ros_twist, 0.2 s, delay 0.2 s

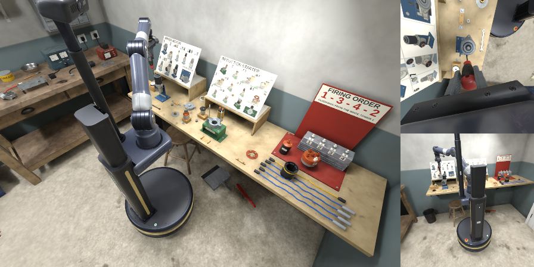R 473 397 1178, -1 0 -100, -93 -38 1, 31. Base. Camera -321 -719 1771, 53 44 -73, 63 -77 0

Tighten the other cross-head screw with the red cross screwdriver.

twist: {linear: {x: 0.001, y: -0.002, z: -0.001}, angular: {x: 0.01, y: 0.01, z: 2.09}}
gripper: {position: 0.022}
cmd_vel: {linear: {x: 0.000, y: 0.000}, angular: {z: 0.00}}
